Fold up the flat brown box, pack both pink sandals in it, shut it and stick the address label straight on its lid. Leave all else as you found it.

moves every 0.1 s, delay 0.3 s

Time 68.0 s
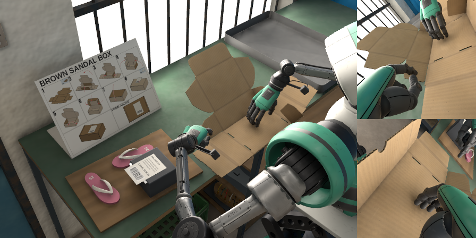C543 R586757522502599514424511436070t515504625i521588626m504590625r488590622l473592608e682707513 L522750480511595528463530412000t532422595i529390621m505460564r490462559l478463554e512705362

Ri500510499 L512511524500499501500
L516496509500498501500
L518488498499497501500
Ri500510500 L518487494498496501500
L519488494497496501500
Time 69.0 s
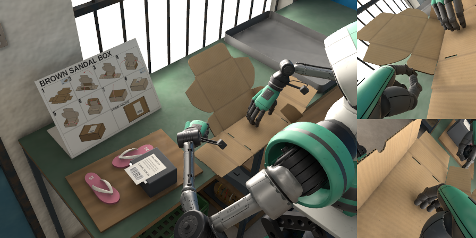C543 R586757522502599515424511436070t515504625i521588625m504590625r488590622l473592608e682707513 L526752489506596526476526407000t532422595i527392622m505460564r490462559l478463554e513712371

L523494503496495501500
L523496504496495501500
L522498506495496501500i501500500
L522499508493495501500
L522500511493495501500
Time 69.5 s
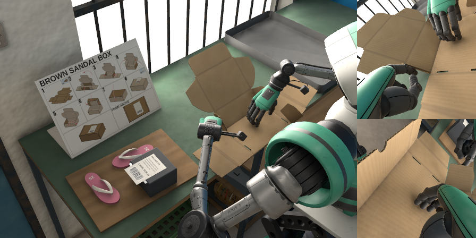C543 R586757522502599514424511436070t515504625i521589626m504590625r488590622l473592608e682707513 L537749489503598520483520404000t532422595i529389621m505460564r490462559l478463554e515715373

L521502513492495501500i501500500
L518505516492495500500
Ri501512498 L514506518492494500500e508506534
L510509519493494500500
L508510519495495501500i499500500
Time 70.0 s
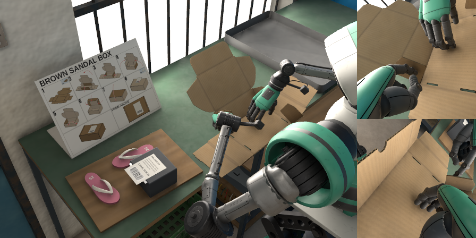C543 R586757522502599514424511436070t515504625i521589626m504590625r488590622l473592608e682707513 L548749493500600509492509401000t532422595i530390621m505460564r490462559l478463554e520721384

L505510516497496500500i499500500
L501508511499497500500
L499506505
L499503502
hold
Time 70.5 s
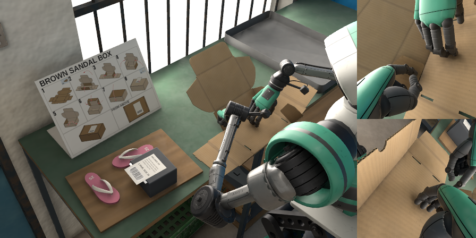C543 R586757522502599514424511436070t515504625i521590625m504590625r488590622l473592608e682707513 L553753501500600499501499400000t532422595i529391622m505460564r490462559l478463554e525724399

Ri500511499
hold
hold
Li500499499
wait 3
Ri501511500 Li500500501
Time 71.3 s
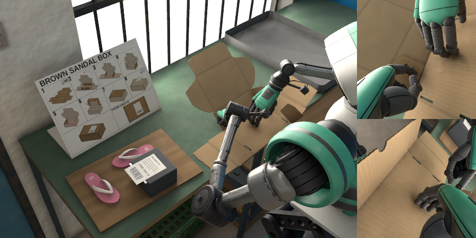C543 R586757522502599514424511436070t515504625i521589625m504590625r488590622l473592608e682707513 L553754501500600500501500400000t532422595i529390621m505460564r490462559l478463554e525725399

hold
Ri501511499
Li500499499
Li500498499
Li500499499
Ri500511498
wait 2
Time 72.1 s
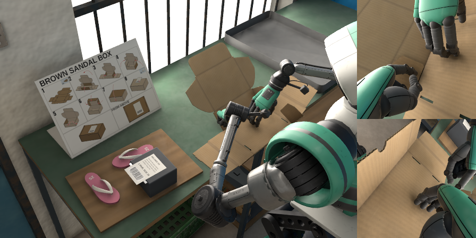C543 R586757522502599514424511436070t515504625i521589626m504590625r488590622l473592608e682707513 L553754501500600500501500400000t532422595i529390621m505460564r490462559l478463554e525725399

hold
L498497496500501500500
L496490487501504500500
L491487480504506500500
L485490477507507499500
L479493479509507499500i499500501
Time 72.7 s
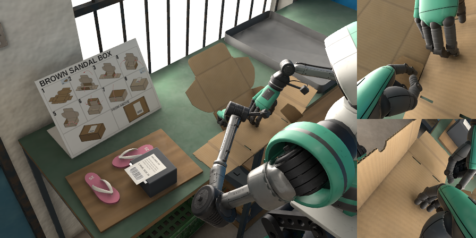C543 R586757522502599514424511436070t515504625i521589625m504590625r488590622l473592608e682707513 L553754501500600500501500400000t532422595i529390621m505460564r490462559l478463554e525724399

L475496483509507499500i500501501
L472499484509508499500
L470504482509509498500
L472508478509510497500
L478511475508511497500
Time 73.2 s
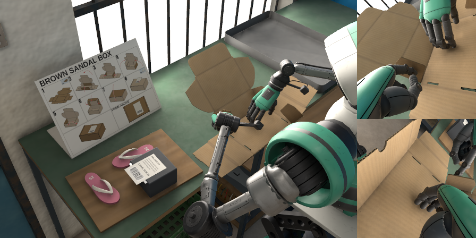C543 R586757522502599514424511436070t515504625i521589625m504590625r488590622l473592608e682707513 L546749491501599512489512401000t532422595i528390622m505460564r490462559l478463554e518720382

L483512472508512497500
L486513471508512498500
Ri500511500 L489510477506509498500
L494506489
hold
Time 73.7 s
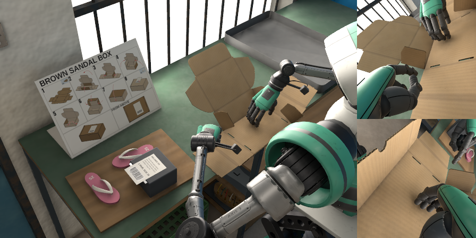C543 R586757522502599514424511436070t515504625i521589625m504590625r488590622l473592608e682707513 L534752480508596527473528408000t532422595i529390622m505460564r490462559l478463554e513708362

Ri501511498
hold
Ri501511498 L504503492500504500500
L512507477499511500500
L518510465499516500500
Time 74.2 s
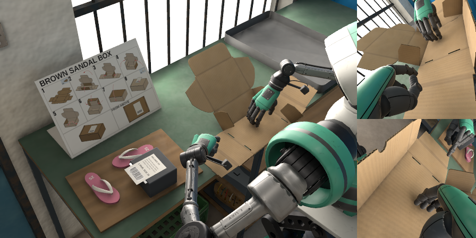C543 R586757522502599514424511436070t515504625i521589626m504590625r488590622l473592608e682707513 L531754474512594531466533412000t532422595i529390622m505460564r490462559l478463554e512702357

L521512462498518500500
L522512462498518500500
L522512462498518500500
Ri500511498 L526510476498515500500
L533507500499510500500
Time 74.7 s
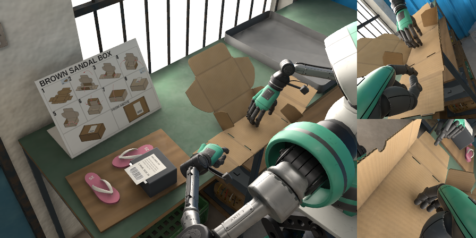C543 R586757522502599514424511436070t515504625i521589626m504590625r488590622l473592608e682707513 L538758462516595528450532419000t532422595i529390622m505460564r490462559l478463554e512697351

L527501518499505500500
L508494521498502501500
L491490519497500502500
L486488517496500504500
Ri501510500 L487487518495500505500i500499499
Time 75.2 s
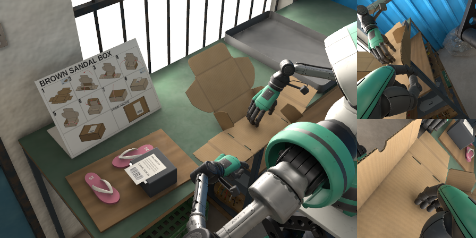C543 R586757522502599514424511436070t515504625i521590625m504590625r488590622l473592608e682707513 L552761456520595522434530431000t532422595i529390622m505460564r490462559l478463554e514701352

L491486520495500505500
L494487522494500505500i499498499
L497489523494500505500
L500490524494501505500
Ri500511499 L503492524495503505500
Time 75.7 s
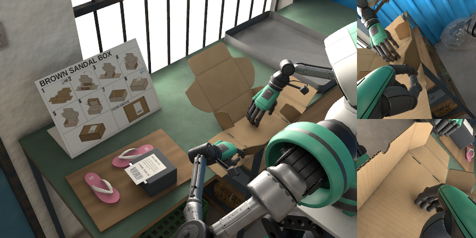C543 R586757522502599515424511436070t515504625i521589626m504590625r488590622l473592608e682707513 L547755465513598515431520430000t532422595i529391621m505460564r490462559l478463554e511705362

L506494524495505505500
L509496524496506505500
L512498523496506504500
Ri500511498 L514500521496506504500e501504534
L516502518497506504500
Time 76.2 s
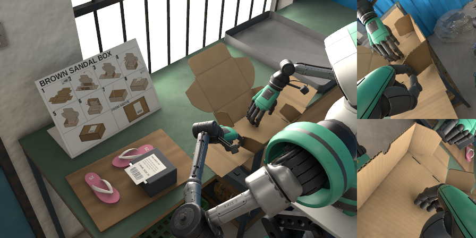C543 R586757522502599514424511436070t515504625i521589626m504590625r488590622l473592608e682707513 L548751476504600505426506433000t532422595i529390621m505460564r490462559l478463554e511711380

L518504515497506504500
L520505511497507504500
L522505507497507504500
Ri501511499 L520504503497506504500
L516504501498505503500i501498500
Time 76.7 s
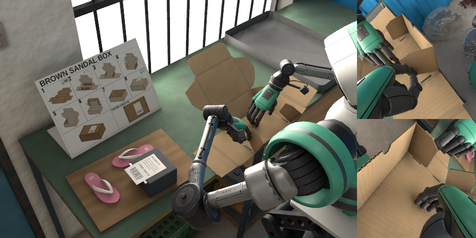C543 R586757522502599514424511436070t515504625i521589625m504590625r488590622l473592608e682707513 L557751484497600499419497441000t532422595i528390621m505460564r490462559l478463554e513713395

L509503500499504502500
hold
L500500500i501497499
hold
Li502498499
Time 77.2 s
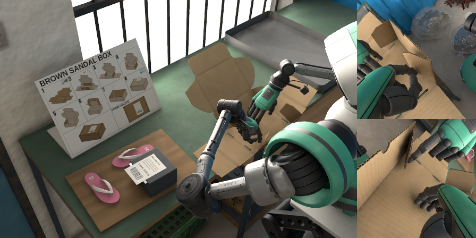C543 R586757522502599514424511436070t515504625i521589625m504590625r488590622l473592608e682707513 L564753485492600496415491449000t532422595i528389622m505460564r490462559l478463554e515714401

Ri500511499
hold
Li501500499
hold
Li500501499
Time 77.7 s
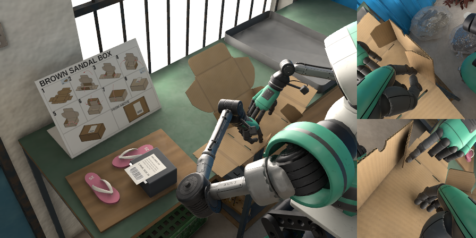C543 R586757522502599514424511436070t515504625i521589625m504590625r488590622l473592608e682707513 L565753485491600496414490449000t532422595i529387621m505460564r490462559l478463554e515714401

Li500503500
Ri500511500 Li500502500
Li500502500
Li500501500
Li500502501
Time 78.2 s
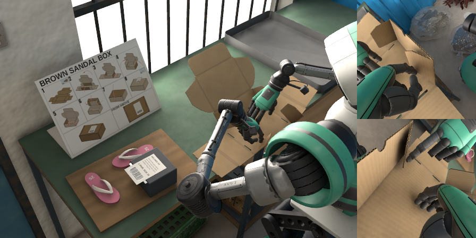C543 R586757522502599514424511436070t515504625i521589625m504590625r488590622l473592608e682707513 L565753485491600496414490449000t532422595i529390620m505460564r490462559l478463554e515714401

Ri501511498
Li500500501
Li500501501
Ri500511498
Li500500501
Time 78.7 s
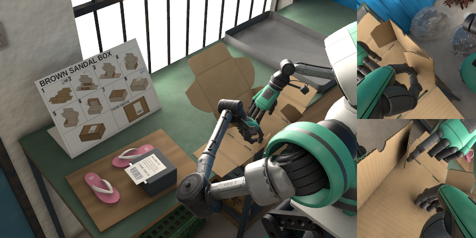C543 R586757522502599514424511436070t515504625i521589626m504590625r488590622l473592608e682707513 L565753485491600496414490449000t532422595i529392621m505460564r490462559l478463554e515714401

Ri500511498
L493499501500498499500i501497500
L483497501502495496500i501497499
L474495498503492495500
L472495493504491495500i500498499
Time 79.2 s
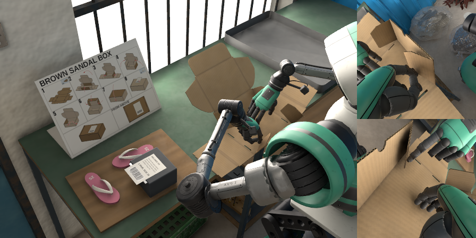C543 R586757522502599514424511436070t515504625i521590625m504590625r488590622l473592608e682707513 L564753485492600496415491448000t532422595i529392623m505460564r490462559l478463554e514714401

L474496488504492495500i500499499
L477498483504492495500
L478500479504491495500i500501500
L476503474506490494500
L474505475507489493500
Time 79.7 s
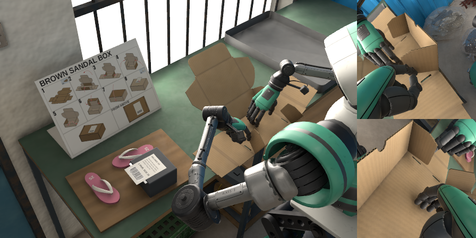C543 R586757522502599514424511436070t515504625i521590625m504590625r488590622l473592608e682707513 L553751482500600501422501438000t532422595i529390621m505460564r490462559l478463554e512712390

L474506480508489492500
Ri501510499 L474506487509488492500
L474506489509488493500
L479505492506490495500
L489503496503495497500
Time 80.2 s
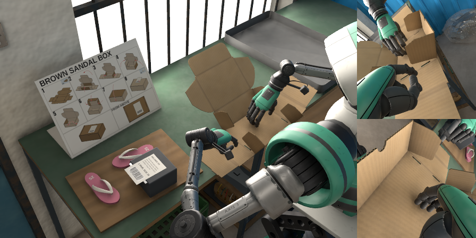C543 R586757522502599514424511436070t515504625i521590625m504590625r488590622l473592608e682707513 L540752471512598516438519424000t532422595i529390621m505460564r490462559l478463554e511705364

hold
hold
hold
Le505508500
Ri500510500 L500500501e513519499
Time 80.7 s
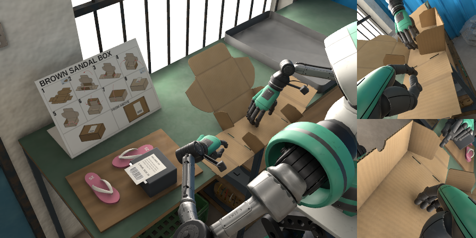C543 R586757522502599514424511436070t515504625i521590625m504590625r488590622l473592608e682707513 L535753469515596523446527420000t532422595i529390621m505460564r490462559l478463554e512702358

Le520528499
L500501501e523531501
Le526532503
Le529532506
Ri501511498 L500500501e531532509
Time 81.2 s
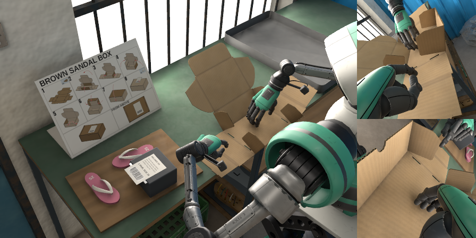C543 R586757522502599514424511436070t515504625i521589626m504590625r488590622l473592608e682707513 L535753469515596523446527421000t532422595i529390621m505460564r490462559l478463554e516709357

Le533531512
Le535530516
L500501502499500500500e534527518
L500501501e522517513
Ri500510499 Le509506506
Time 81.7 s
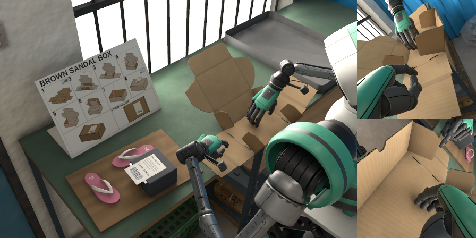C543 R586757522502599514424511436070t515504625i521589625m504590625r488590622l473592608e682707513 L535753469515596523446527420000t532422595i529390621m505460564r490462559l478463554e531725360

hold
hold
hold
L502505488504494498500
L506510474509488496500
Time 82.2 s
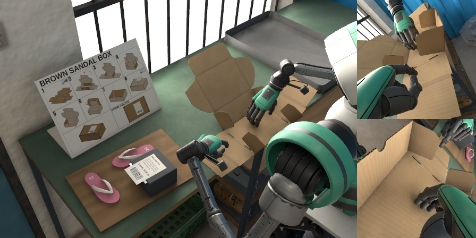C543 R586757522502599514424511436070t515504625i521589625m504590625r488590622l473592608e682707513 L535753469514596523446527420000t532422595i529390621m505460564r490462559l478463554e541732365

L509514464512485496500
L509513464512485496500e559491456
L508514466511485496500e563487464
L508514467511484496500e563483472
L508514466511484496500e563479479
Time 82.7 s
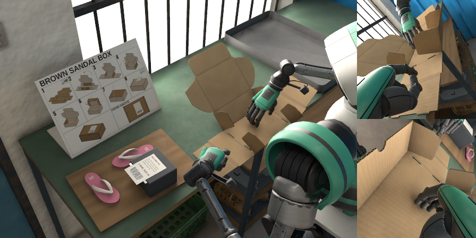C543 R586757522502599514424511436070t515504625i521589625m504590625r488590622l473592608e682707513 L537757459514592536460539417000t532422595i529390621m505460564r490462559l478463554e553731352

L508517467511485496500e558480487
L509528475511488496500e540484493
L507540487511490497500e518493498
L497540505509491499500e497505504
Ri501510499 L486528518506491500500e489514512
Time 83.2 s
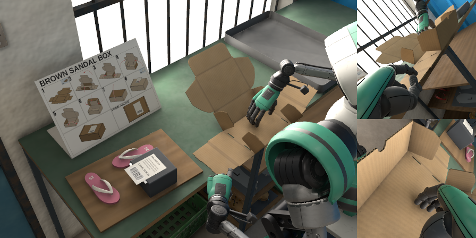C543 R586757522502599514424511436070t515504625i521589625m504590625r488590622l473592608e682707513 L541765441507581558488559420000t532422595i529390621m505460564r490462559l478463554e588721338

L485503519503496500500e489511510
L489482512500502500500e489504501
L490470509498507500500e478499492
L488469510496509500500e465498489
L488469512495510501500e457496490
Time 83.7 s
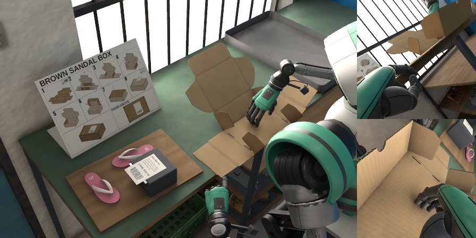C543 R586757522502599514424511436070t515504625i521589625m504590625r488590622l473592608e682707513 L537773446503575567496567426000t532422595i529391621m505460564r490462559l478463554e585724340

L490469513494511501500i499499500
L494468513493511501500
L498468512492511501500
L502468513491511502500
L504469515491511502500
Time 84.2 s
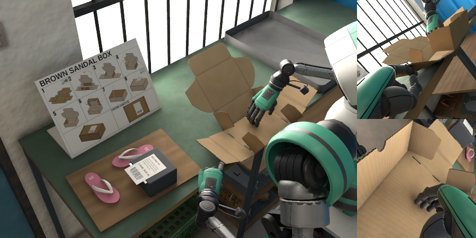C543 R586757522502599515424511436070t515504625i521589625m504590625r488590622l473592608e682707513 L534757452513580558481560422000t532422595i528391622m505460564r490462559l478463554e564722336

L506470517492511503500i500498499
L508471518492512503500
L511473520492512503500i501498499
L512476522492511504500
L514478523493510504500i501498499
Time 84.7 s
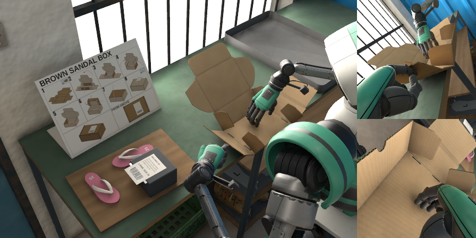C543 R586757522502599514424511436070t515504625i521589625m504590625r488590622l473592608e682707513 L537742458519589542462546420000t532422595i528390622m505460564r490462559l478463554e540718341

L514481522493508504500
L510488514
L504495506
Ri500509500
hold
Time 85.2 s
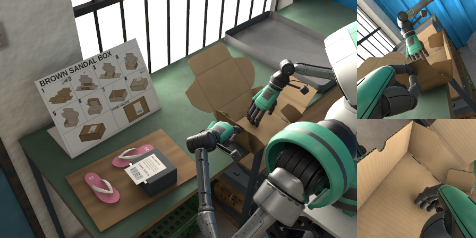C543 R586757522502599514424511436070t515504625i521590625m504590625r488590622l473592608e682707513 L544732467518594528447533422000t532422595i529390621m505460564r490462559l478463554e524717357

L500500503500500500500
L508496510498500501500
Ri501510498 L517493517497500502500
L518493518
L511497512
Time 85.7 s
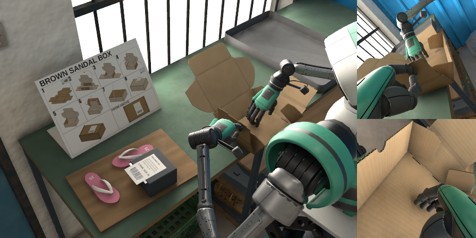C543 R586757522502599514424511436070t515504625i521589626m504590625r488590622l473592608e682707513 L545732468518594528447533422000t532422595i529390621m505460564r490462559l478463554e524717357

L494502497501500499500
L479507483502500498500
Ri500509499 L473514475505498497500
L475520474507495495500
L479525475509491495500e533496456
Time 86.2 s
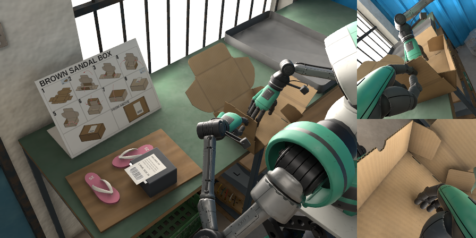C543 R586757522502599514424511436070t515504625i521590625m504590625r488590622l473592608e682707513 L547731470517595527447532421000t532422595i529389621m505460564r490462559l478463554e523718360

L483527476509488495500i499500500e543501461
L486531477509487496500
Ri500510500 L486532477508487496500i500501500
L481527471507488497500
L476514466505491498500
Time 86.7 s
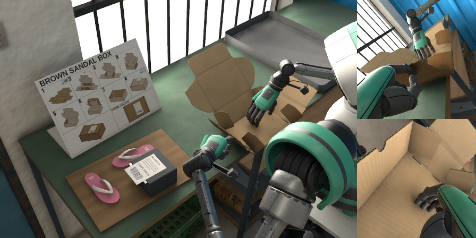C543 R586757522502599514424511436070t515504625i521590625m504590625r488590622l473592608e682707513 L537742458519588544463548420000t532422595i528389621m505460564r490462559l478463554e540716340

L477490474501497500500
L481468489498503501500
Ri501510499 L487454504495507501500
L492453514494509502500
L500462529493512503500
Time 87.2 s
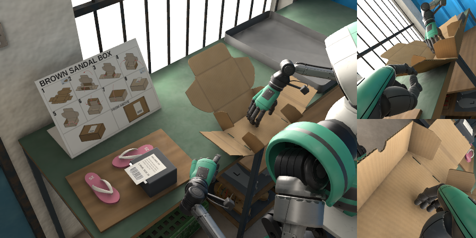C543 R586757522502599514424511436070t515504625i520589626m504590625r488590622l473592608e682707513 L528745446516584552474554420000t532422595i529390621m505460564r490462559l478463554e554715332

Ri501510498 L507474541493513504500e426469529
L508485542493512504500e435472536
L507490537494510504500e459495541
L508491536495510504500e479522552
L512490542494512504500e484531566
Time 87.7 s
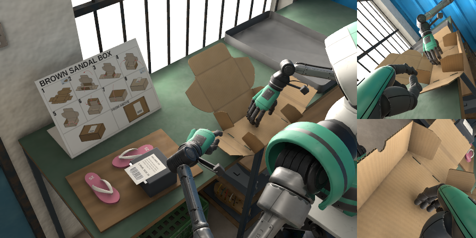C543 R586757522502599514424511436070t515504625i521589625m504590625r488590622l473592608e682707513 L529727459520591537454542422000t532422595i529390621m505460564r490462559l478463554e521703343

L514488549494514504500
L515487553493514504500
L513488548493513505500
L508492529496508503500
Ri500509500 L503497511
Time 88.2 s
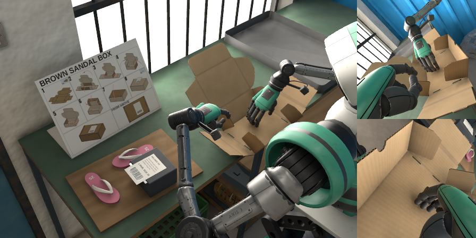C543 R586757522502599515424511436070t515504625i521589625m504590625r488590622l473592608e682707513 L534722477520595524437531429000t532422595i529390621m505460564r490462559l478463554e514711369

L500500500501500500500
hold
hold
Lt500508509i498501501m500500501
Lt497530524i493502502m500499504r500500502l500500501
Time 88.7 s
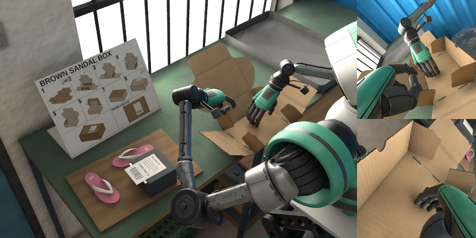C543 R586757522502599515424511436070t515504625i521589626m504590625r488590622l473592608e682707513 L538719487518597517429525434000t532422595i529390621m505460564r490462559l478463554e511711388

Lt489567530i489503502m501498507r500499503
Lt486574519i490504502m501499506r500498506l501499504
Lt487554504i494503501m501498505
Lt492530496m500498504
Lr500499502
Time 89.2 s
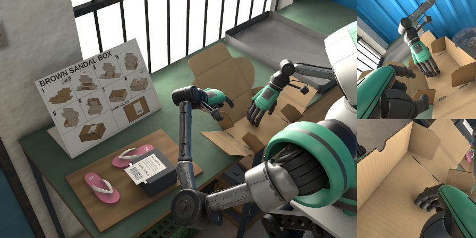C543 R586757522502599514424511436070t515504625i521589626m504590625r488590622l473592608e682707513 L538719487518597518429525434042t523483627i518393623m506459570r490461562l478462556e511711388

Ll500499501
hold
hold
hold
L506506521497501506500t500490502i500511502
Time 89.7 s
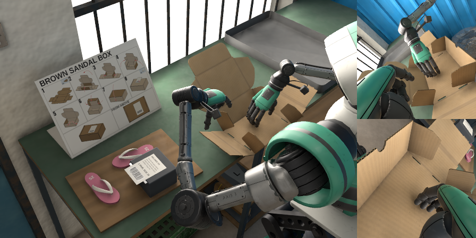C543 R586757522502599514424511436070t515504625i521589626m504590625r488590622l473592608e682707513 L538719487518597518429525434071t515512623i516395624m506457574r490460566l478461559e511711388

L513512541494501512500t500484502i500517502
Ri501510499 L518516552493501515500t500484501i500516501
L518520549493501515500t499489500i499512500
L514530537495501512500t499490500i499511500
L508540523497501508500t500487500i500512500
L502539510499500504500t500488500i500512500
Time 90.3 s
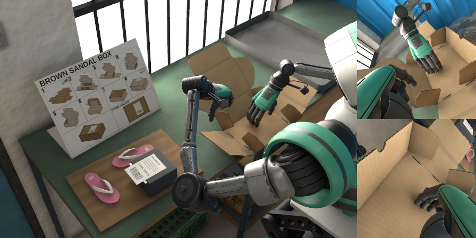C543 R586757522502599514424511436070t515504625i521589626m504590625r488590622l473592608e682707513 L543725501503599510425509434046t515496625i516413626m506457574r490460566l478461559e514709409

L500530504t500491500i500506500
L499517501t500492500i500505500
Lt501494499i501510498m500500499r500500499
Lt500499500i500503500m500499500r500501500
Lt500497499i500503499r500501500
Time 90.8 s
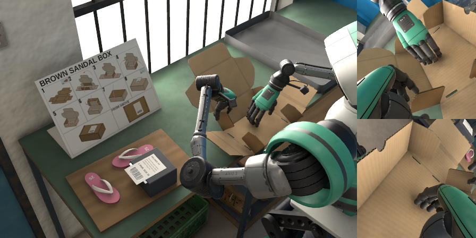C543 R586757522502599514424511436070t515504625i521589626m504590625r488590622l473592608e682707513 L546741509494600506425499434022t515480625i515428626m506457574r490460566l478461559e518712413

Lt500499500i499500501m500500501r500500501
Lt500496500i500503500
Ri500509498 L499501501i500503500
Lt500496500i500505500
Lt500496500
